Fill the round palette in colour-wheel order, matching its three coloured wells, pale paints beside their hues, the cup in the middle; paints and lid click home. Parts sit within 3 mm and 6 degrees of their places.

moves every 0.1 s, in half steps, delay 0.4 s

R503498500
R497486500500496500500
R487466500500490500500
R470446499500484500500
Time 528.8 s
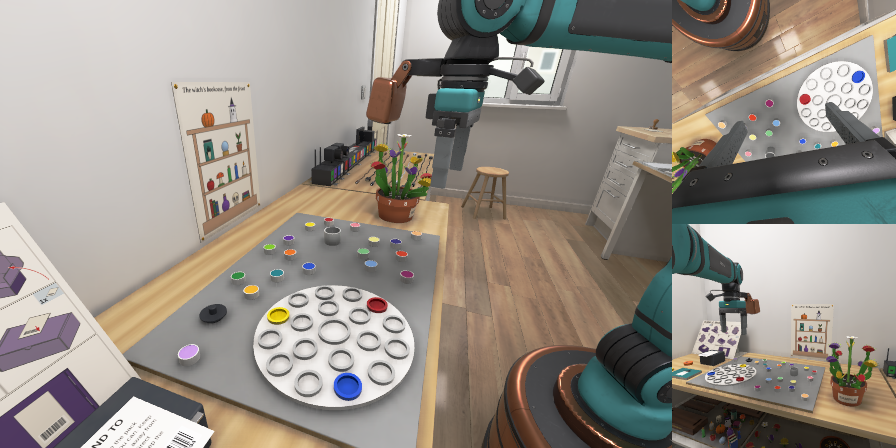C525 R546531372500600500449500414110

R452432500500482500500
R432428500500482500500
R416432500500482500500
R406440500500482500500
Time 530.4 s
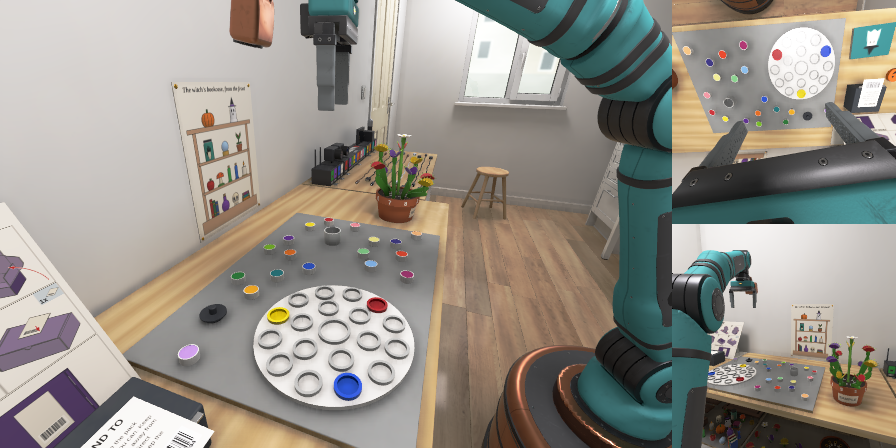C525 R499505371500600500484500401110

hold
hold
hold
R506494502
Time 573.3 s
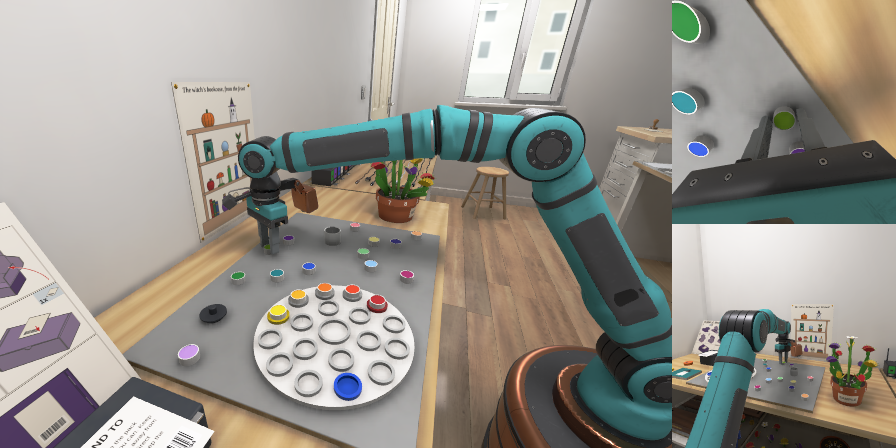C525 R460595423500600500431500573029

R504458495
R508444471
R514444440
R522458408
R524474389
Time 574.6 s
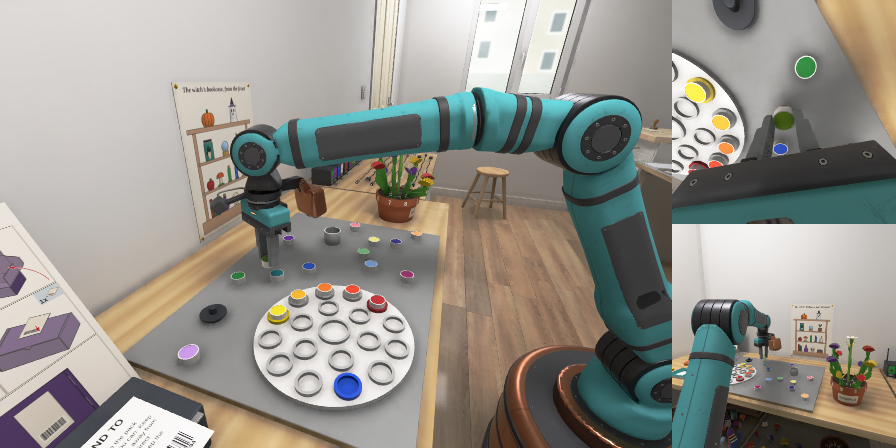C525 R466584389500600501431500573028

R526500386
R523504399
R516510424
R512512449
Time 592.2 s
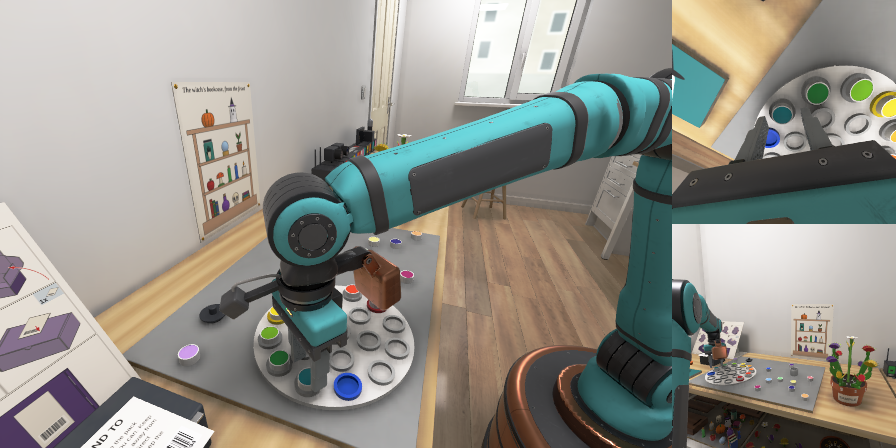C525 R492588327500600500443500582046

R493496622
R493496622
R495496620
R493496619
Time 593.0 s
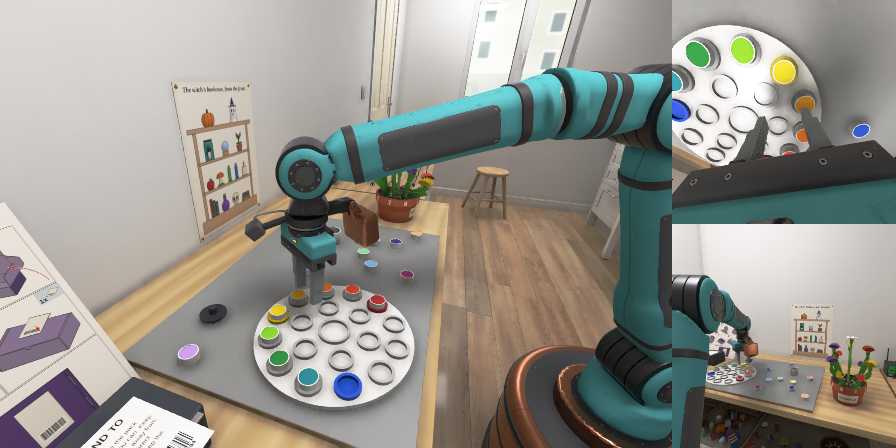C525 R489585368500600500443500582046

R496506576
R499508553
R501506528
R501502511
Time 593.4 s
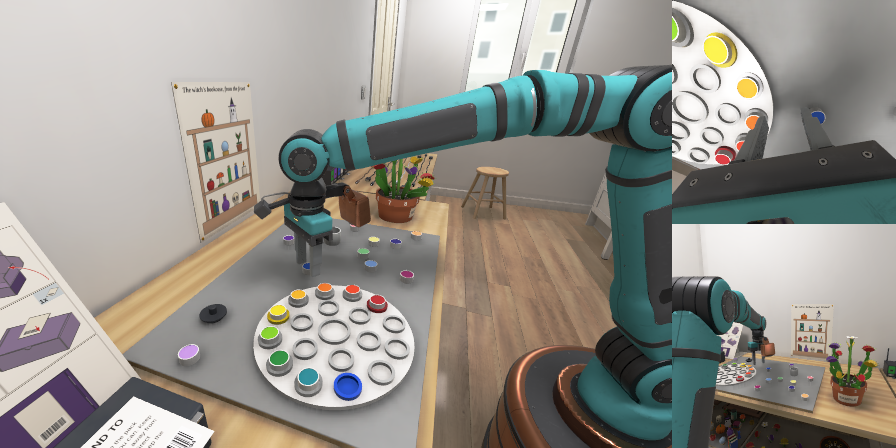C525 R487585389500600500443500582046

hold
hold
R503518502
R503536505
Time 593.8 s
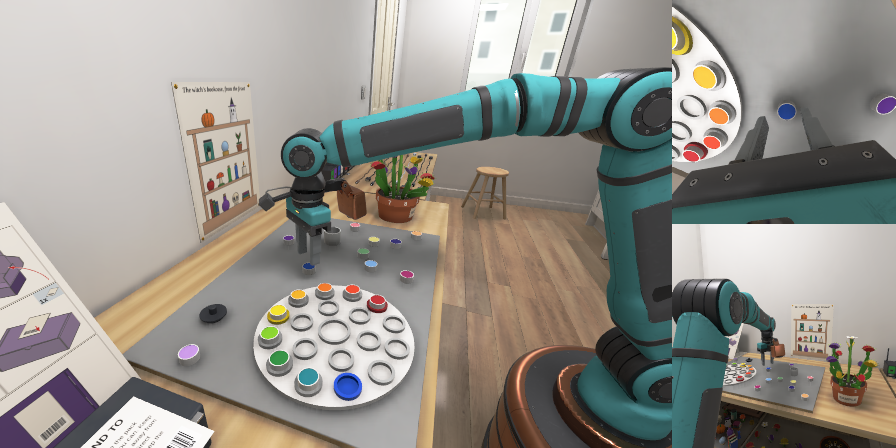C525 R486587400500600500443500582046

R503542505
R503530502
hold
hold
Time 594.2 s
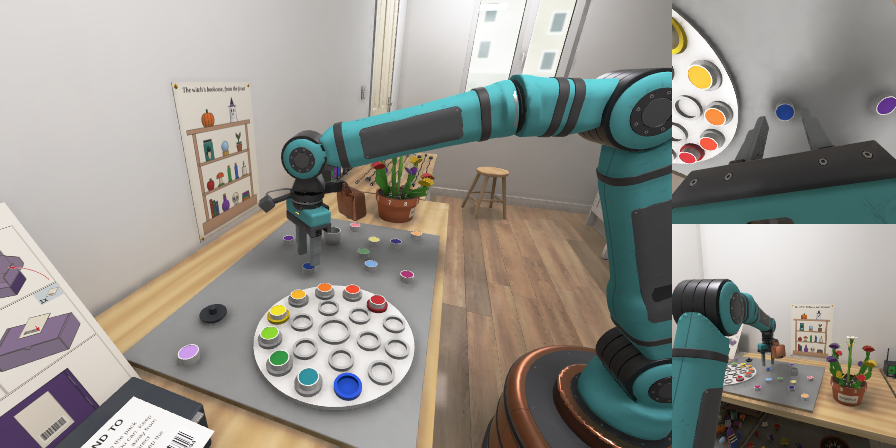C525 R486589401500600500443500582046

hold
R503496500500500500460
R503498500500500500460
R502498501500500500460
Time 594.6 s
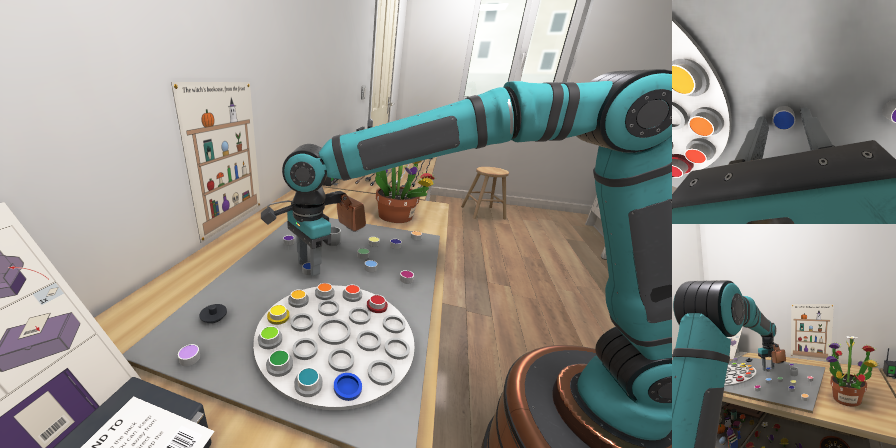C525 R486595401500600500443500582046

hold
R502496501500500500460
R503496500500500500490
R503492500500500500490
R503478500499500502490
R504458495
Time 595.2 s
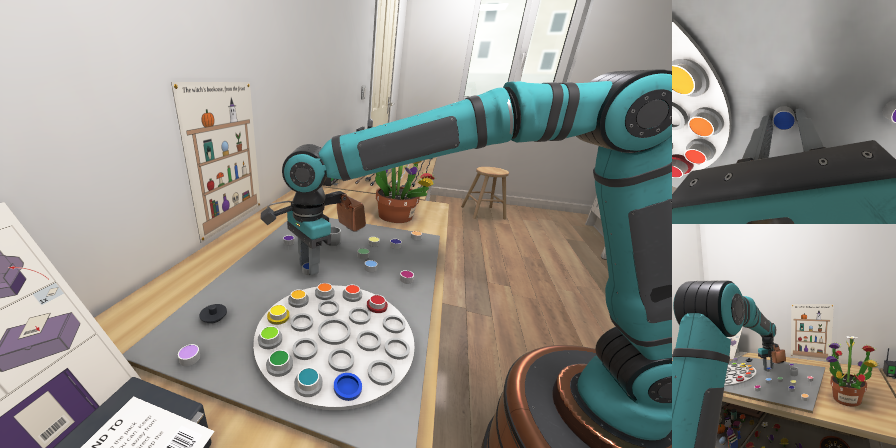C525 R486595401500600500443500582029

R511446470
R517446440
R526460406
R532476388
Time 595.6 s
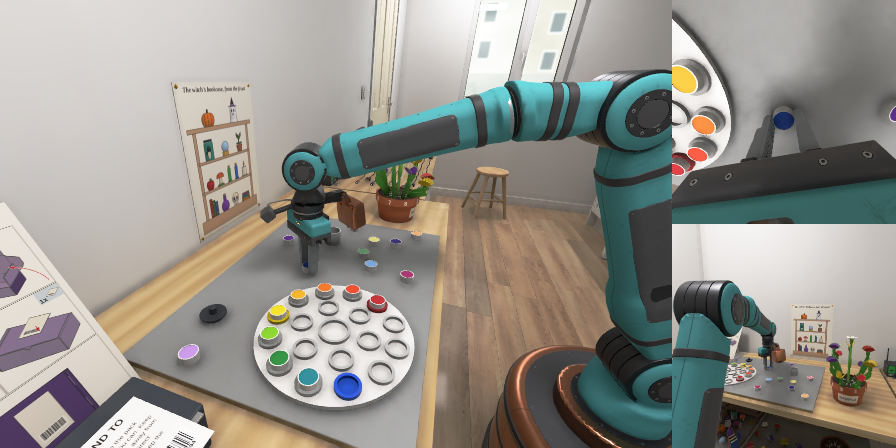C525 R486593401500600500443500582028

R535488378
R536494376
R535498375
R535498375
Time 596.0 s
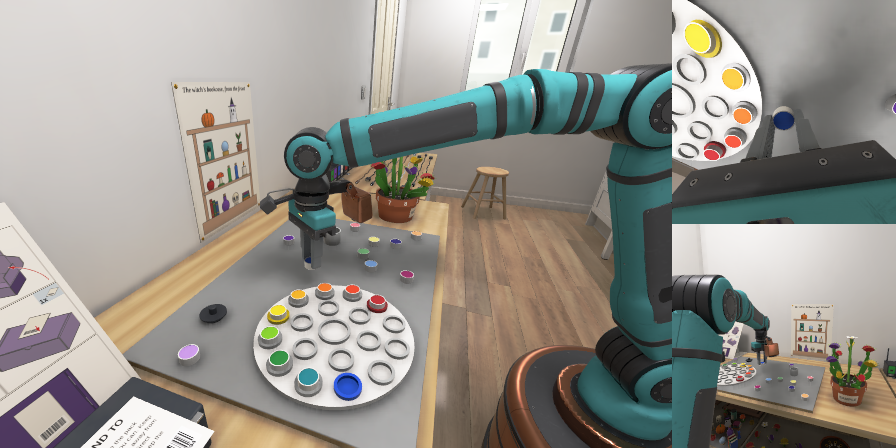C525 R489585389499600500443499582028

R535498375
R535498375
R535498375
R535496378
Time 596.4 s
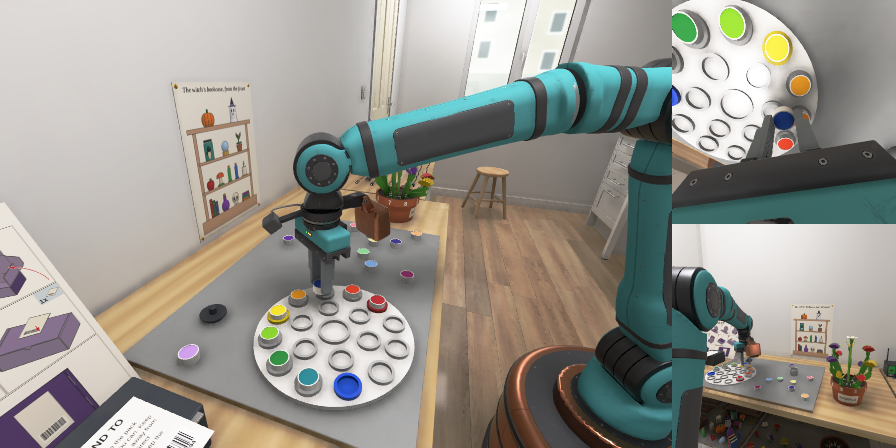C525 R495584367499600501443499582028

R533500386
R529504398
R522510423
R515512448
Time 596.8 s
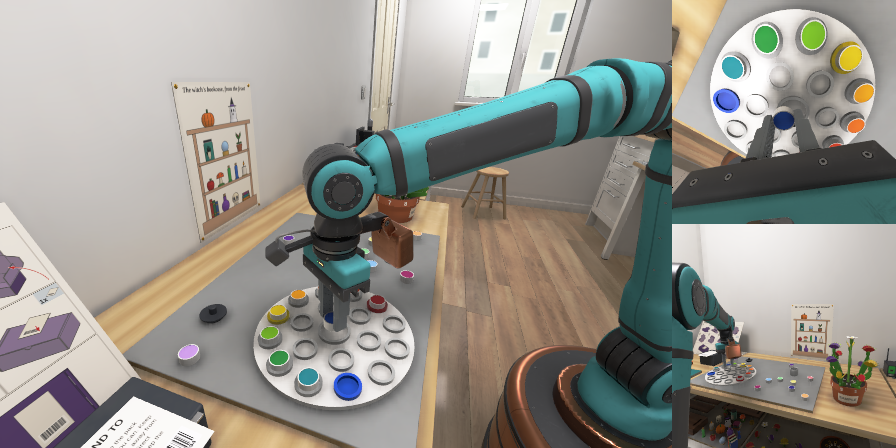C525 R501584344499600501443499582028

R510508475
hold
hold
R503496500
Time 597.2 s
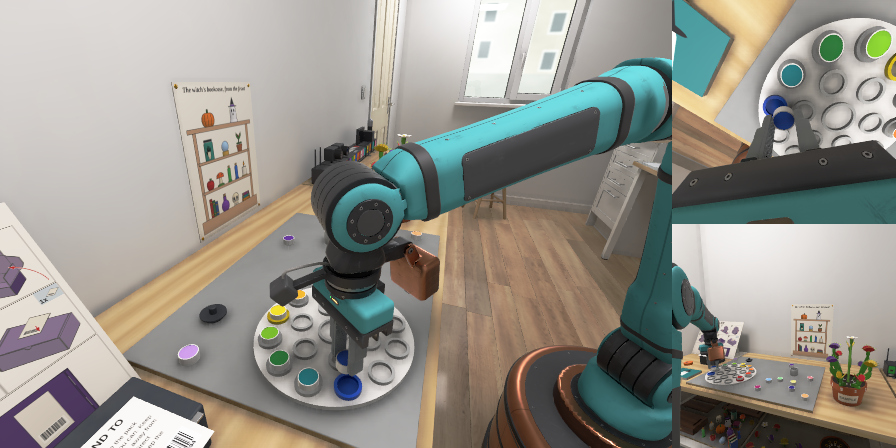C525 R506586327500600500443499582028

hold
R503498500
R500508500
R498520499
R498528499
R500528500
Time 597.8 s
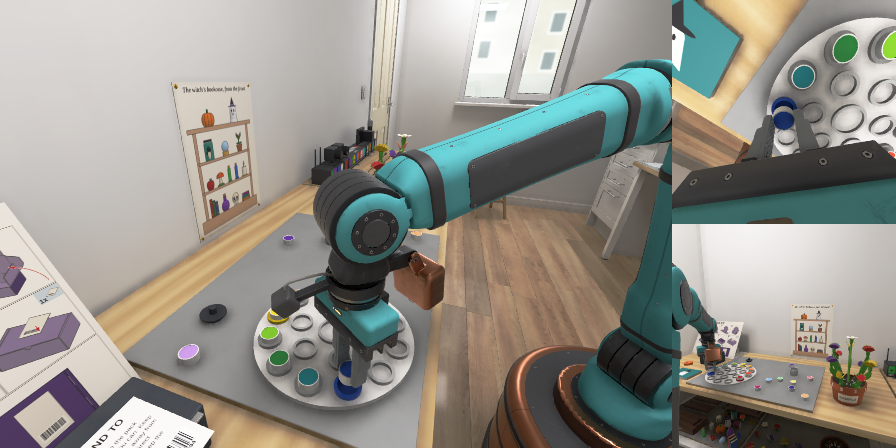C525 R506587325500600500443500582028

R502530501
R503536500
R501532498
R501528498
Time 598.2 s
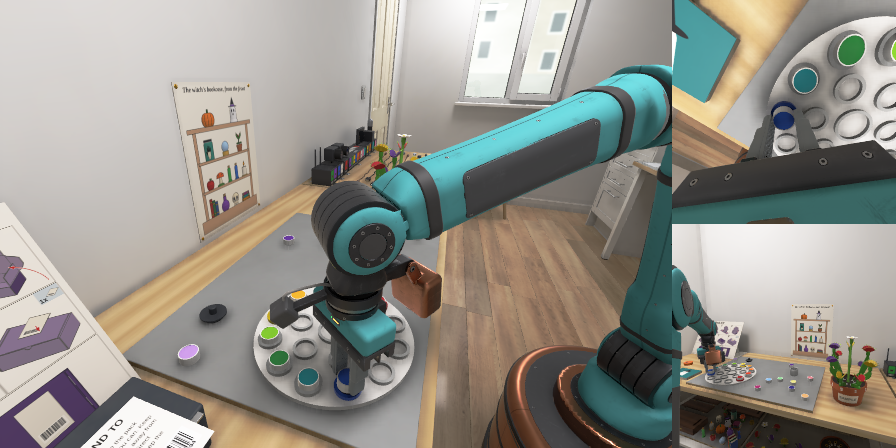C525 R506591324500600500443500582028

R503514500
R502502501
R503498500
hold
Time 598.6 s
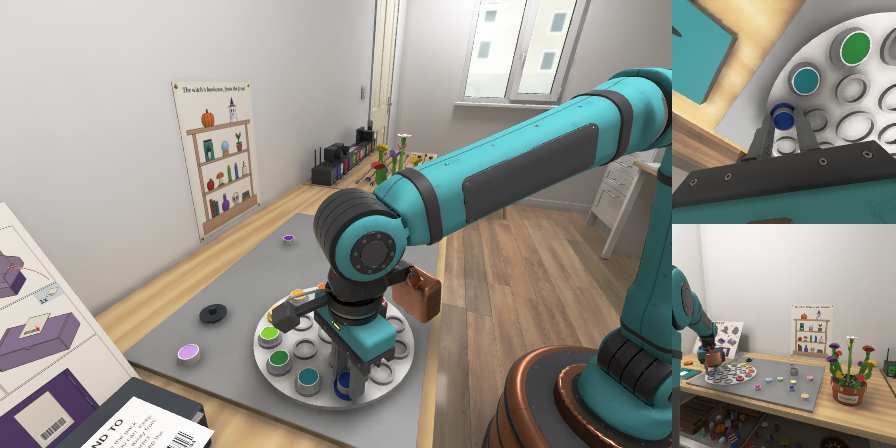C525 R506593325499600500443500582028

hold
R501496498500498500518
hold
R502494501
R503492502
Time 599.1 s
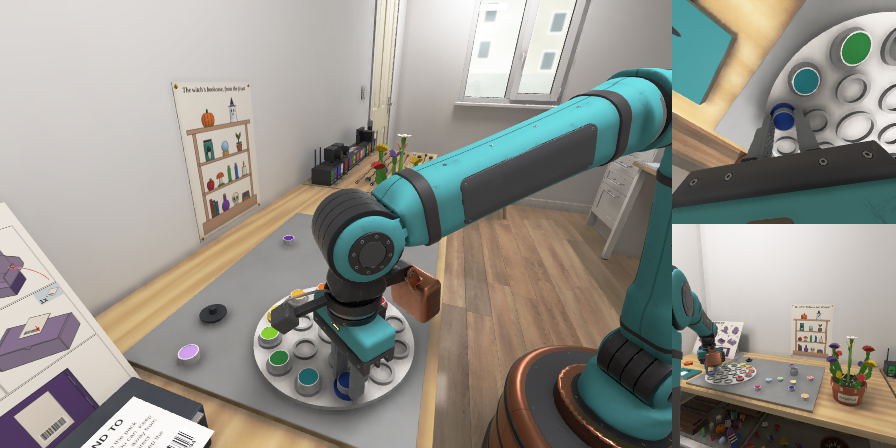C525 R506593325500600500443500582028

R503476502
R505464507
R514458534
R525466568
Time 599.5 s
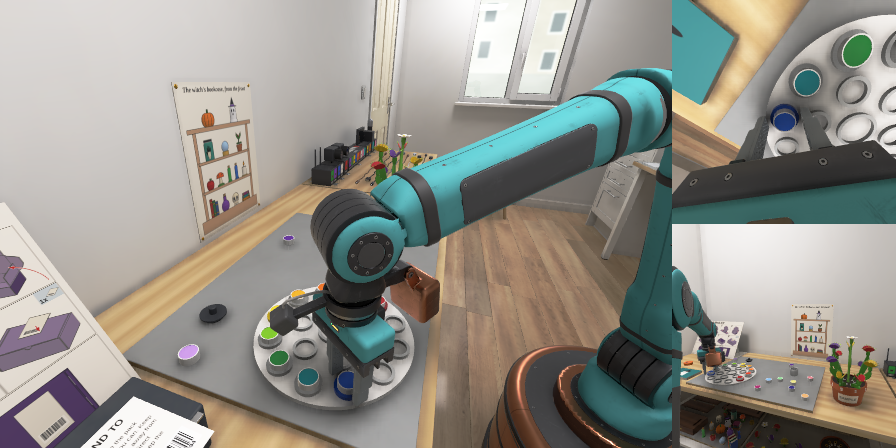C525 R506593324500600500442500582046

R535478601
R541488616
R542494622
R543496623
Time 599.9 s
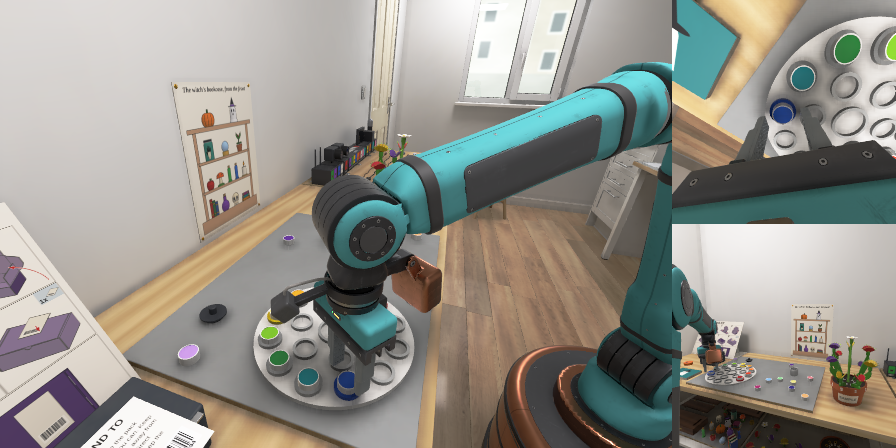C525 R506588326500600500442500582046

R543496623
R543496623
R543498623
R543498623
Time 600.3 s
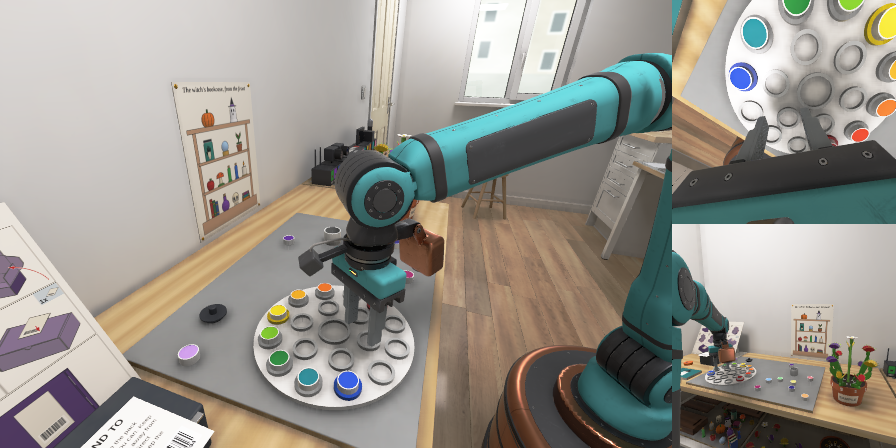C525 R513585345500600500442500582046

R542498622
R543496623
R542496625
R542498625
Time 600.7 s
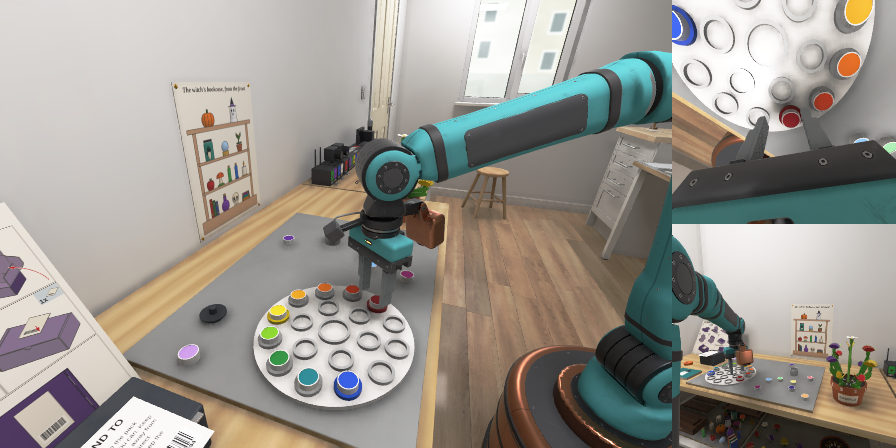C525 R520585368500600499442500582046

R540498623
R542498622
R543498623
R542498622
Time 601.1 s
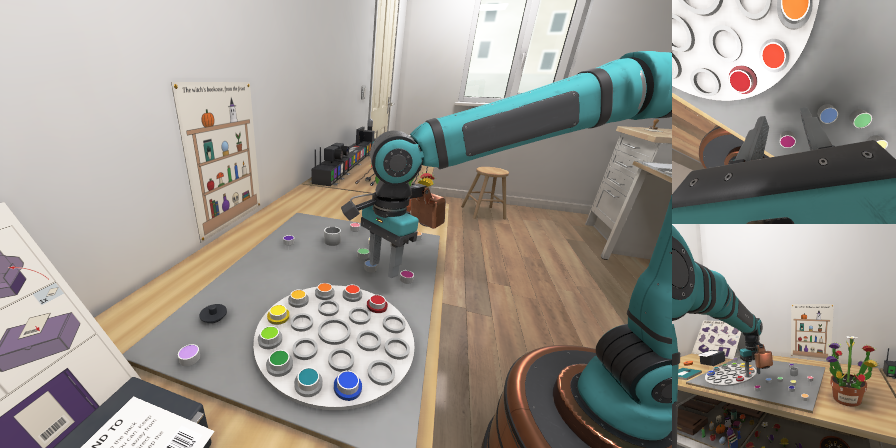C525 R527585390500600499442500582046

R539498615
R535502601
R528506578
R518508555
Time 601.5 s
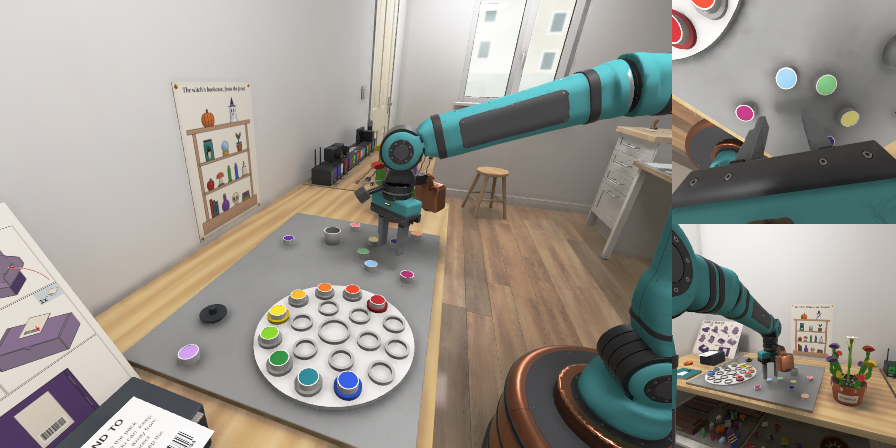C525 R534585412500600499442500582046

R509506530
hold
hold
hold
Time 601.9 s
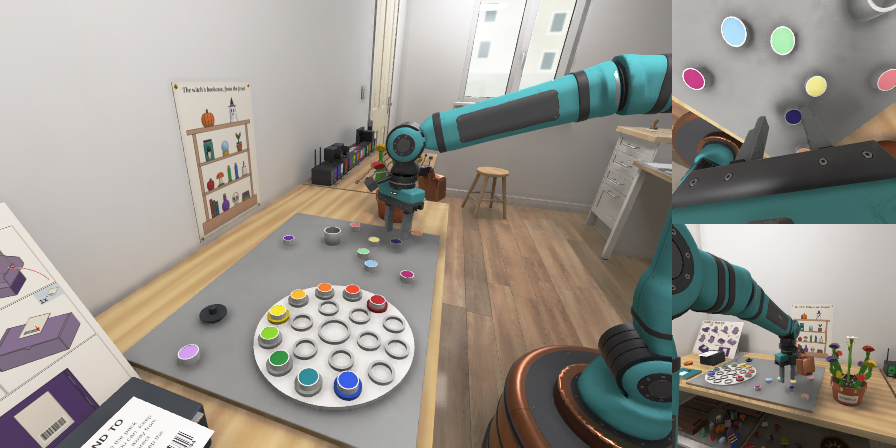C525 R541586430500600499442500582046

hold
hold
R501498498
hold
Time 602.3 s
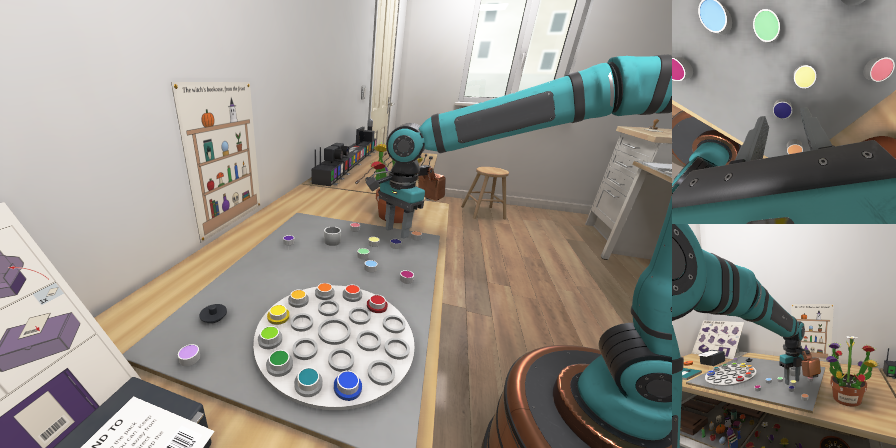C525 R542587434500600500442500582046

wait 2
R504520498
R504540495
R502546497
R501532498
hold
R503504500
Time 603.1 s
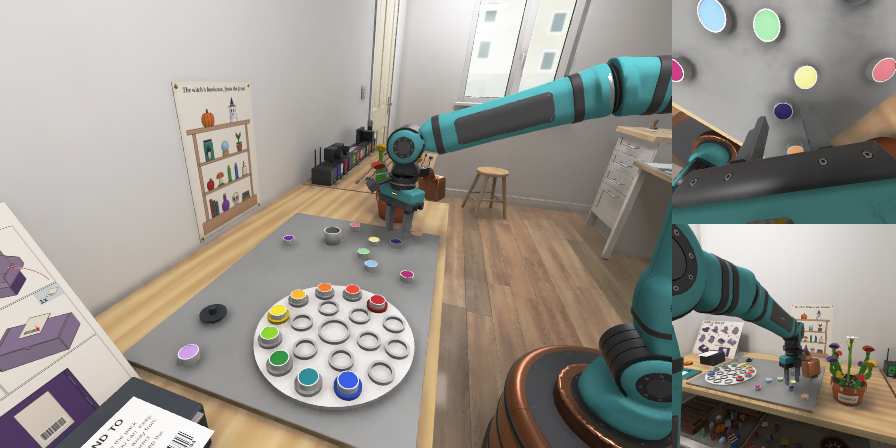C525 R542589434500600500442500582046

hold
hold
R503498500500502500460
R503498500500502500460
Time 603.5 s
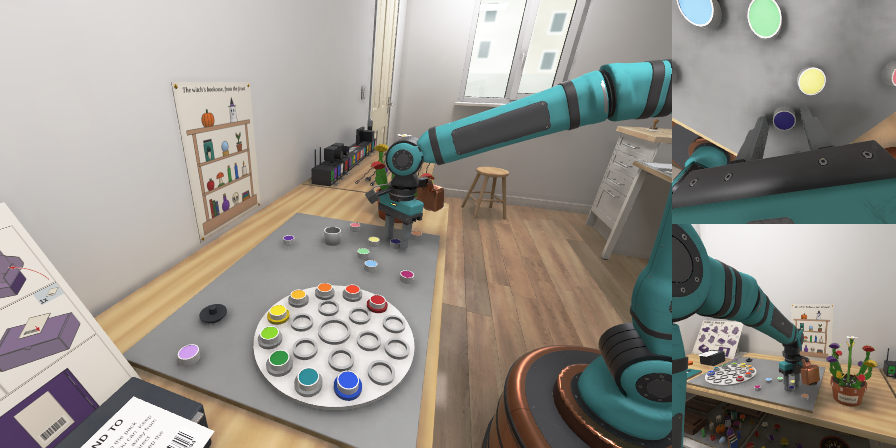C525 R542595433500600500442500582046

R501498498500500500460
R500498500500500500471
hold
R502498501500500500500
R503486500
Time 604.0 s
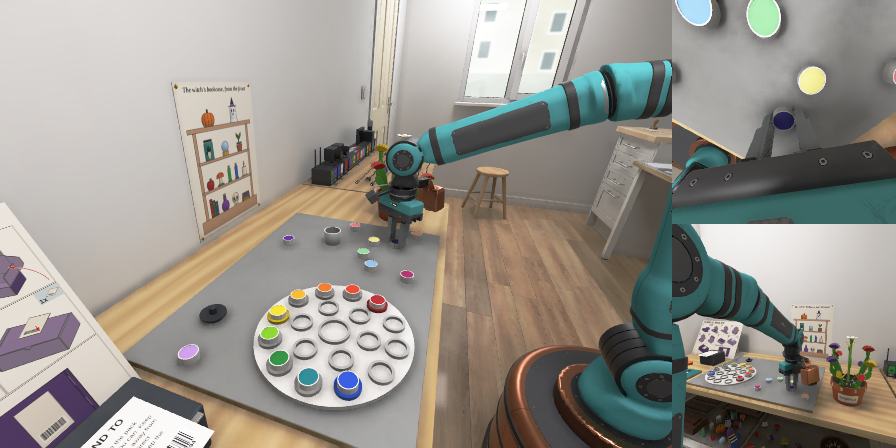C525 R542595433500600500443500582028

R503468500
R498452483500498500500
R491444453500496500500
R483452418500492500500
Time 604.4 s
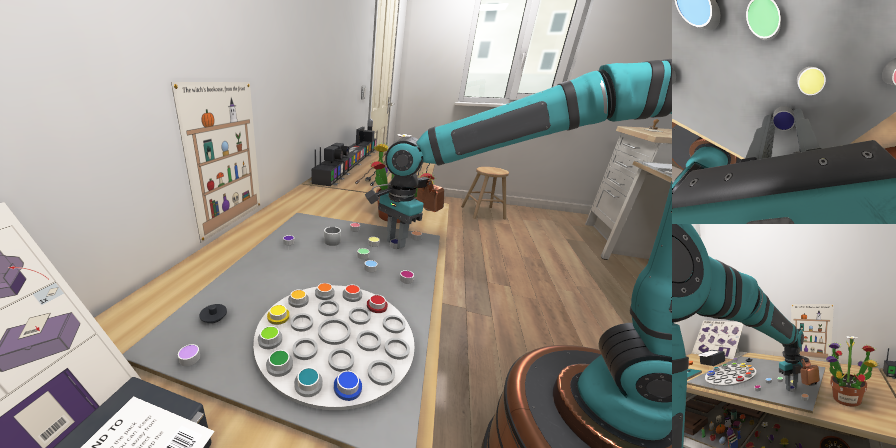C525 R542595434500600500443500582028

R477466390500490500500
R472484377500490500500
R470494370499490502500
R471498368497490500500
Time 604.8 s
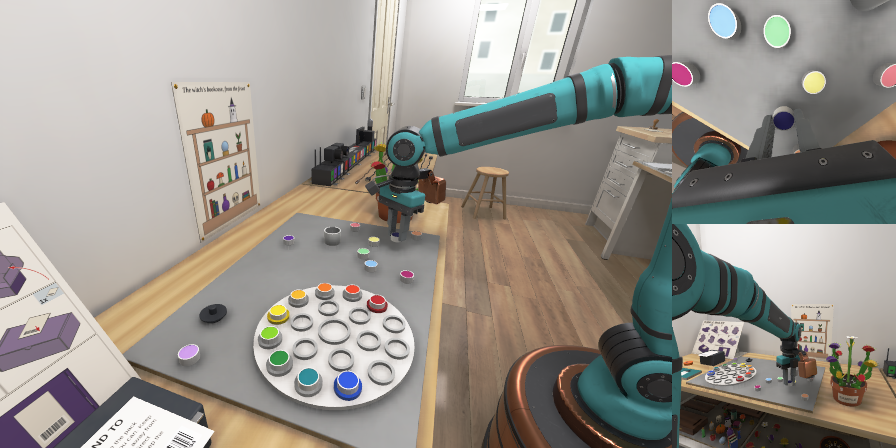C525 R541587429500600500442500581028

R473498369497490500500
R473498369497490500500
R471498368499490502500
R471498368499490502500
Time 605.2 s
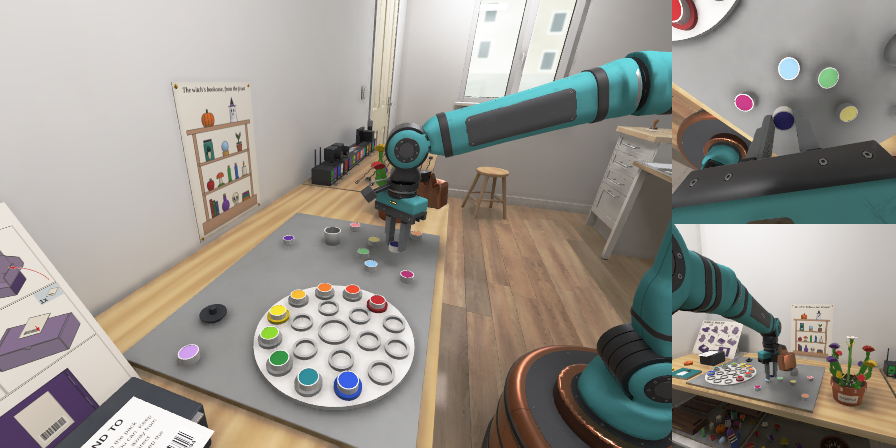C525 R536584407500600501437499577028

R471498368500490500500
R471498368498490499500
R471498368497490500500
R472498371497490500500
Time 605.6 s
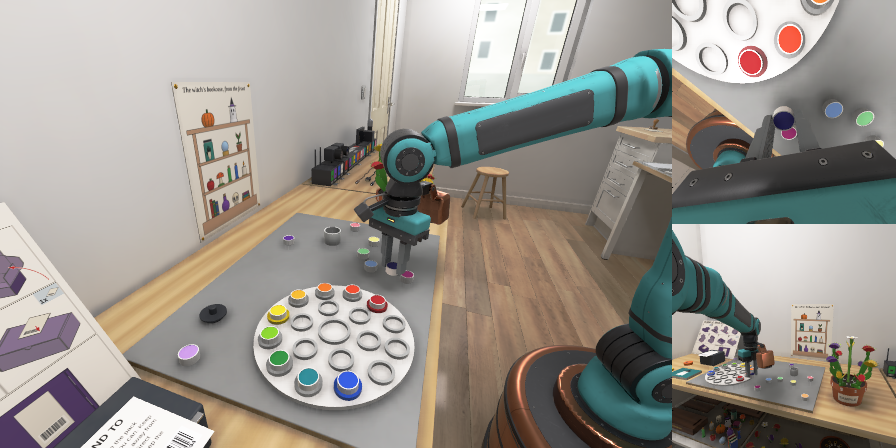C525 R531584383500600501432500573028

R472498371499490502500
R472502377499490502500
R476504385497490500500
R480508406497490500500
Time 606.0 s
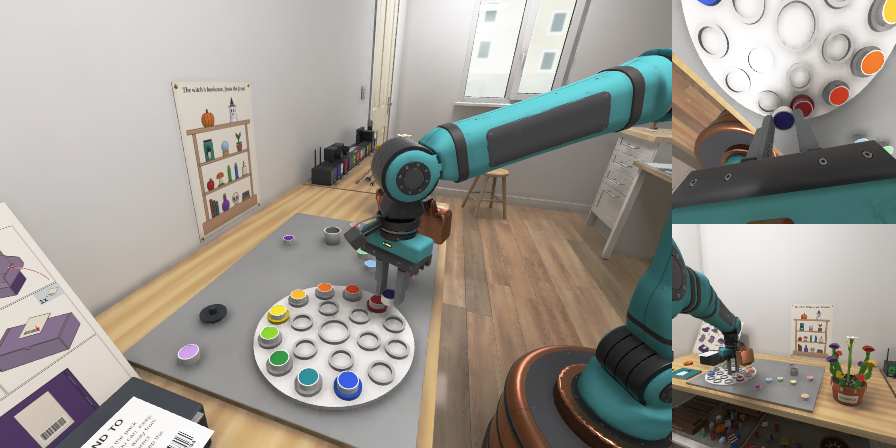C525 R525584360500600501428500569028

R486512430498490499500
R492512458
R498508480499496502500
R501500496
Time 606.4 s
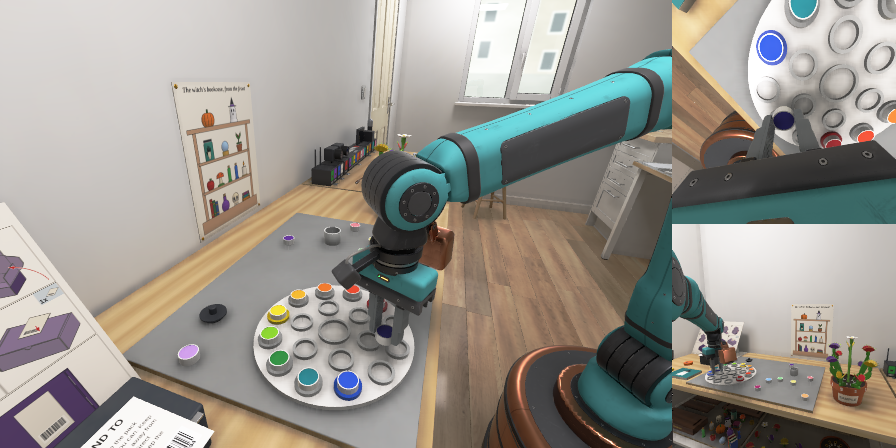C525 R520585338500600500424500565028

hold
R502496501500500500500
hold
R502504501
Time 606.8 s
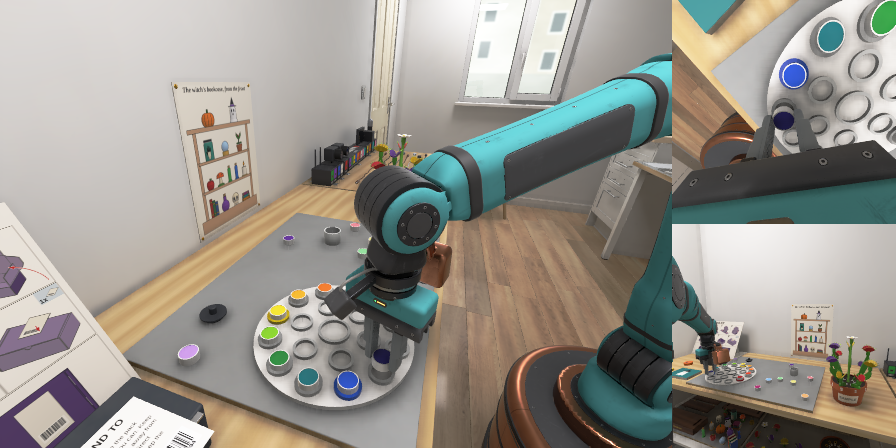C525 R518587330500600500421500562028

R503516502
R503526502
R503528502
R502528501
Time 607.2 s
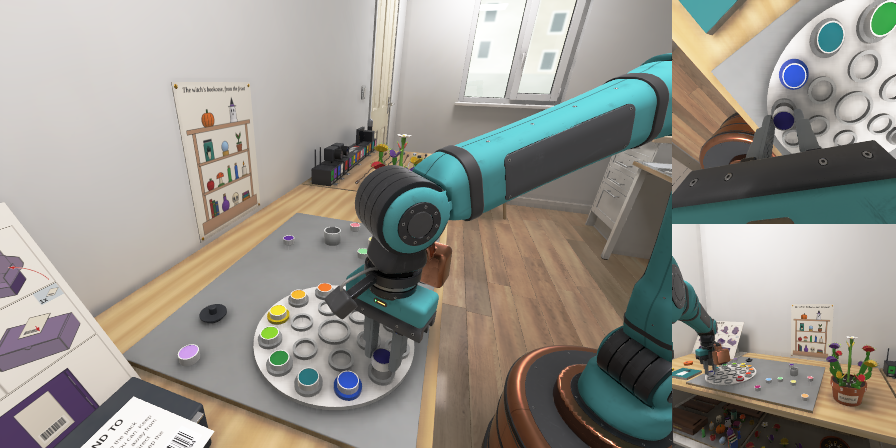C525 R518587330500600500421500561028

R502532501
R502534501
hold
R502524501
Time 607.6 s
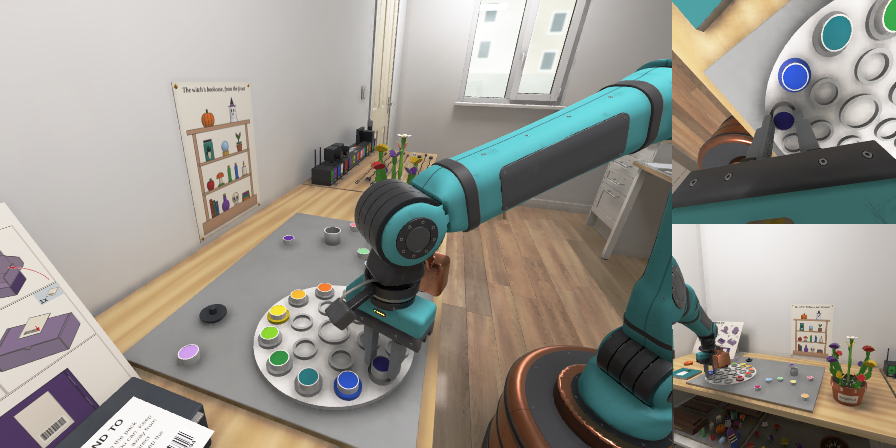C525 R518592331500600500421500561028

R502508501
R502500501
hold
R502498501
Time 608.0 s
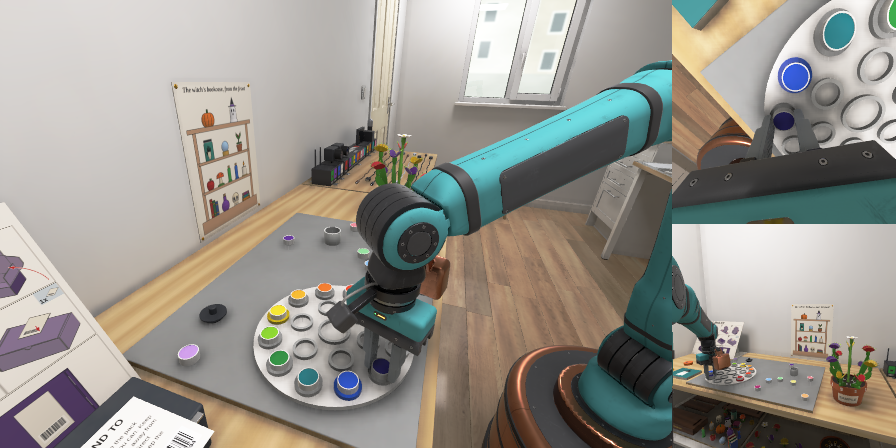C525 R519593331499600500421500562028

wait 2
R502498501501500498518
R502496501
hold
R503490500
R503476500
R501462506
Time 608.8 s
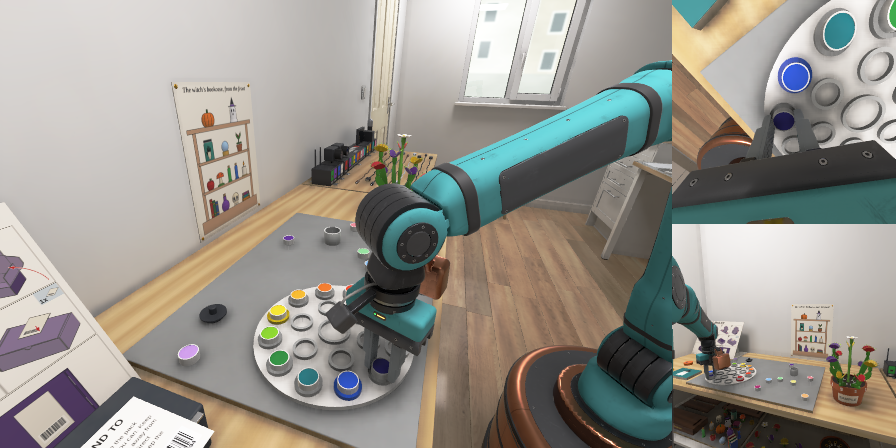C525 R518593331500600500421500562036

R487460533499496502500
R471466566499494502500
R457478596500492500500
R452488610500492500500
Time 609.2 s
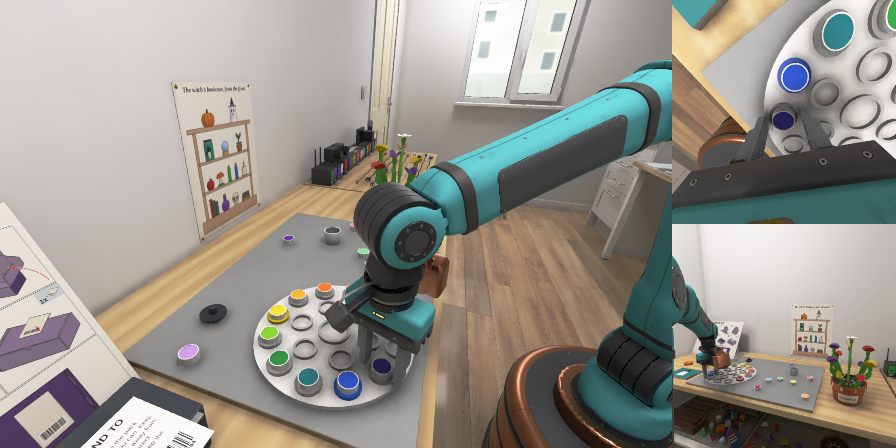C525 R518592331500600500421500562046

R450494616500492500500
R449496617500492500500
R447496619502492501500
R447498619502492501500
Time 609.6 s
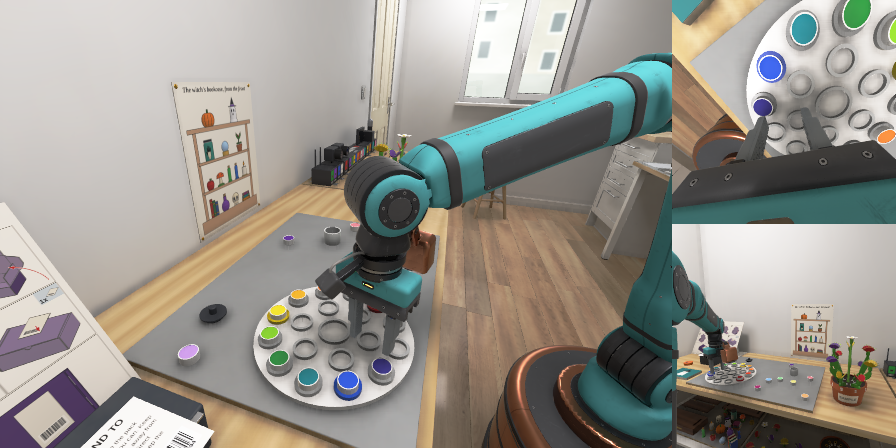C525 R514586340500600500419500559046

R447498619502492501500
R449496617502492501500
R449498617502490501500
R449496617502490501500
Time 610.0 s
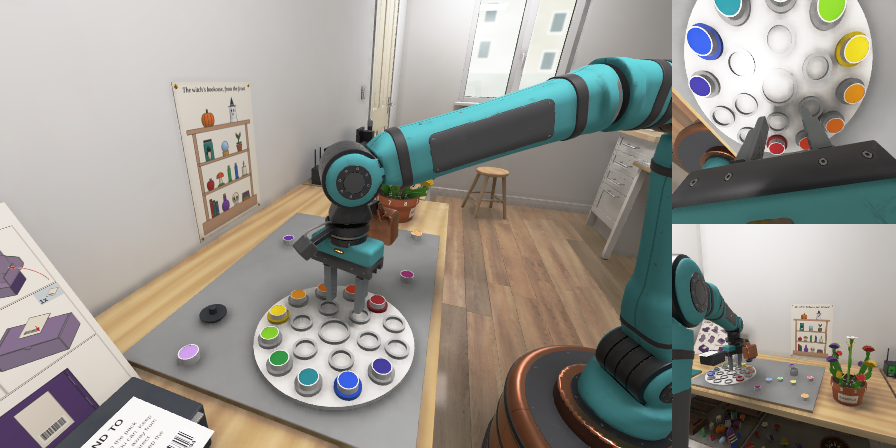C525 R504585361501600499416501555046

R449498617502492501500
R449496617502492501500
R449498617500492500500
R447496619500492500500
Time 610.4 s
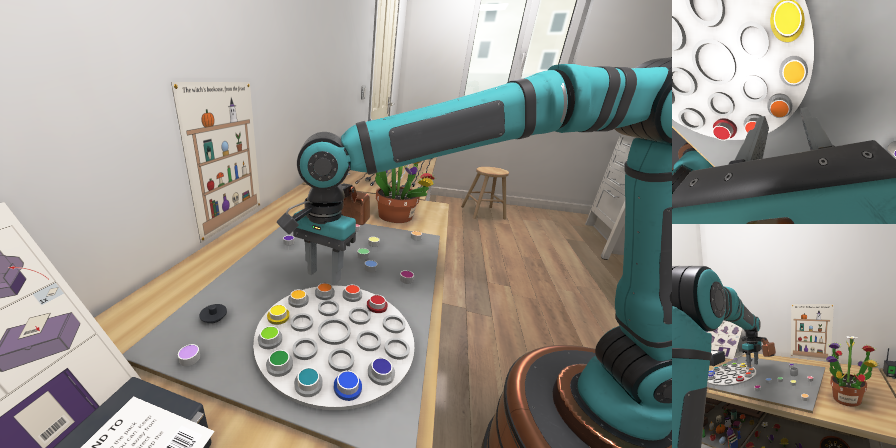C525 R494585382500600500413500550046

R447498619500492500500
R449498617502492501500
R452500607502492501500
R459502595502492501500
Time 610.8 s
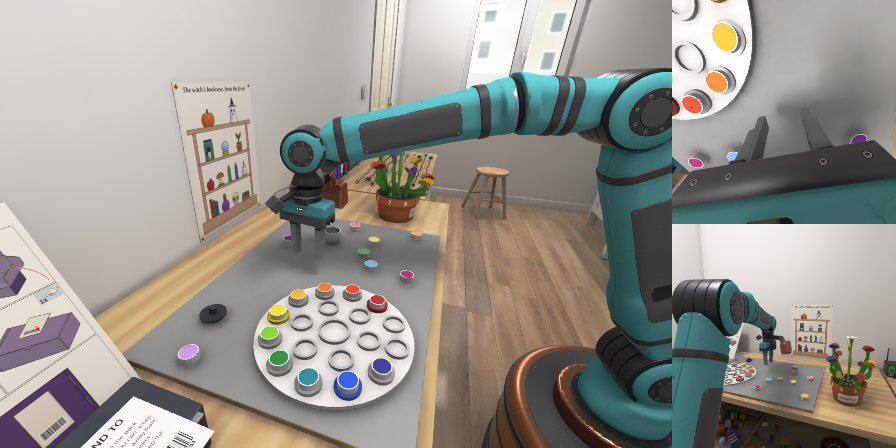C525 R485585404500600500411501545046

R469506572502492501500
R479508552502492501500
R491504528
hold
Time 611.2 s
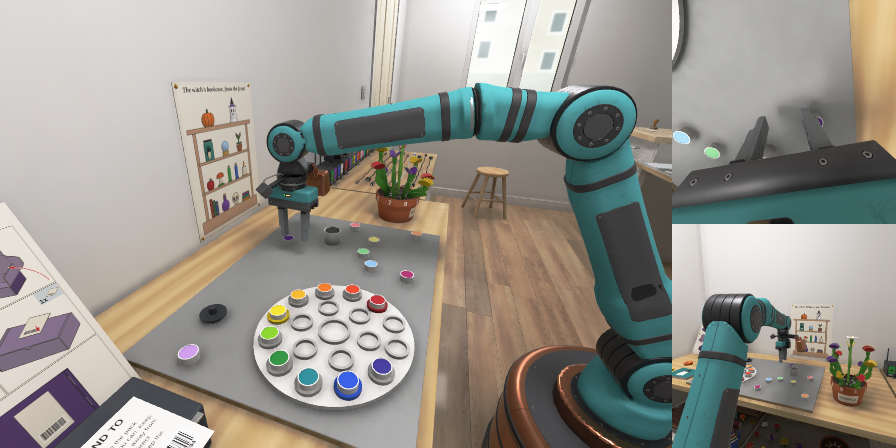C525 R475586425501600500408501540046

hold
hold
hold
R502518501
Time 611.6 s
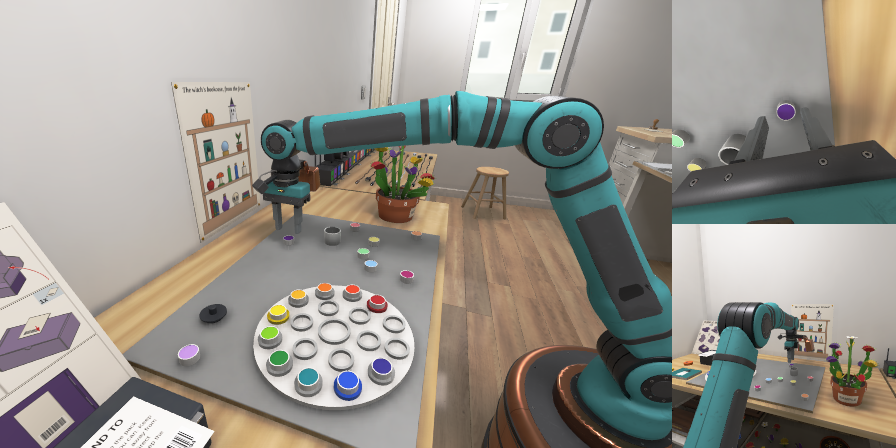C525 R470587435501600500407500536046

R503538502
R503544502
R503530502
R502512501
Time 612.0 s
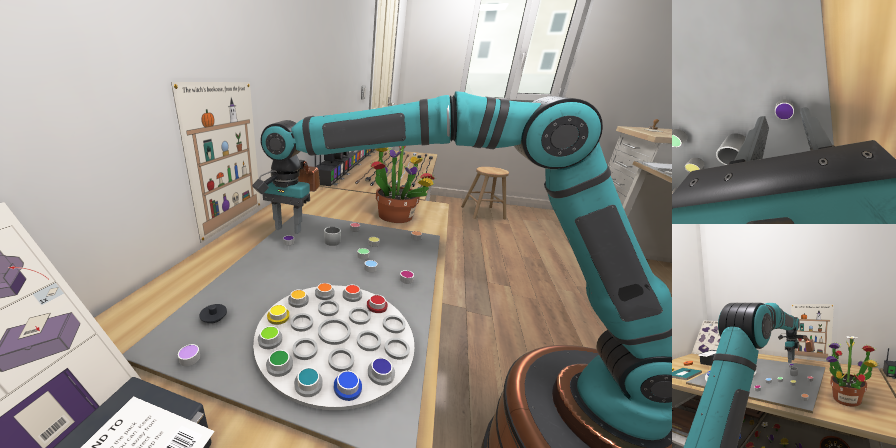C525 R470587435500600500407500536046

hold
hold
hold
hold
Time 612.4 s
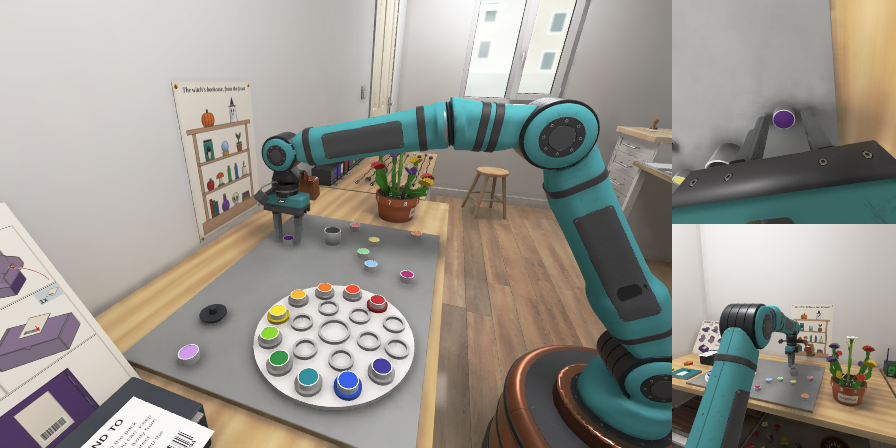C525 R470594436500600500407500536046

hold
hold
R504496501
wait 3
R502496501499498502460
R502496501499498502460
R502496501500500500464
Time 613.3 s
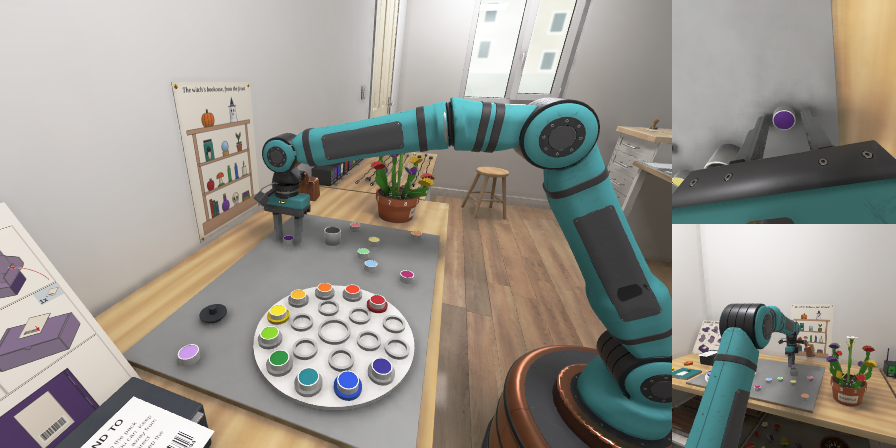C525 R470595436500600500407500536046

R503498500
R503494500
R503478500
R505458497
